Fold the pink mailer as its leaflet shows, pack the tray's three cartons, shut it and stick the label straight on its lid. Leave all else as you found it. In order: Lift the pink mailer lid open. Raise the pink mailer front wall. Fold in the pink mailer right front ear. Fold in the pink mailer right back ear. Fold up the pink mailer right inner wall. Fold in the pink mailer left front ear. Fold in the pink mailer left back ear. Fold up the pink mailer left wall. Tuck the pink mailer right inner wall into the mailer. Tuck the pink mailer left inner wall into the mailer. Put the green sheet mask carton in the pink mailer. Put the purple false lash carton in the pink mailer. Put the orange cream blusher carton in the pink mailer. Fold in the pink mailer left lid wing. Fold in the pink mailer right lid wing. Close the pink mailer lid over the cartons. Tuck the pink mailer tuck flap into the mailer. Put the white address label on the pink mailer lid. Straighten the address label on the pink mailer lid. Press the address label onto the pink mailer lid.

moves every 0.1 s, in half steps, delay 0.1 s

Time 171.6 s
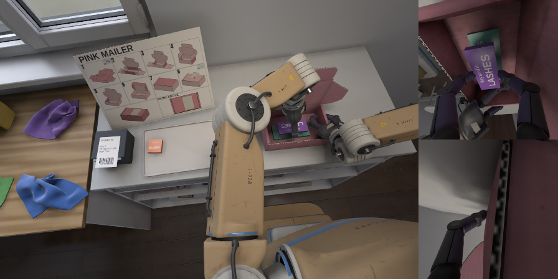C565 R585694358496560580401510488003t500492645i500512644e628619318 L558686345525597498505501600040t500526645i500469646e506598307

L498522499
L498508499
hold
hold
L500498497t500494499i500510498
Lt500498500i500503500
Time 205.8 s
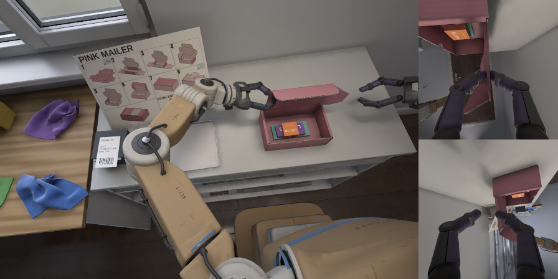C565 R610664362420554525466493406026t500478646i500521646e695605297 L537660359590541517485493599000t500508644i500492645e458609292

R479474532511466512500
R478474533511466512500
R475476531510468510500
R467480525508476509500
R459484518505484507500
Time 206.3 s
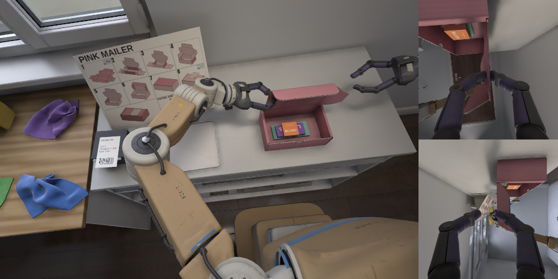C565 R604658371410544503497501400026t500478646i500521646e681606309 L537660359590541517485494599000t500508644i500492645e458609292

R457492501503494503500
R463496482503500500500
R474500463503504500500
R483502452
R481504451502504501500e530498483
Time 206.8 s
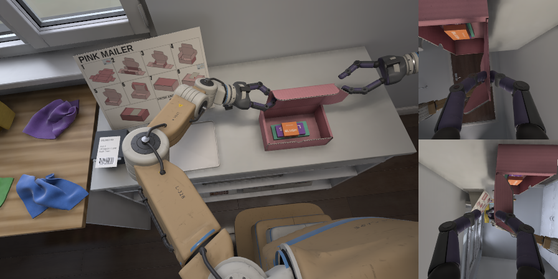C565 R594657367410543501501503400026t500478646i500521646e676606312 L537660359590541517485493599000t500508644i500492645e458609292

R474508456503506500500
R463508470503506500500
R454508483i500502501
R452504502i500504502
R455502514502500501500t500504501i500499502
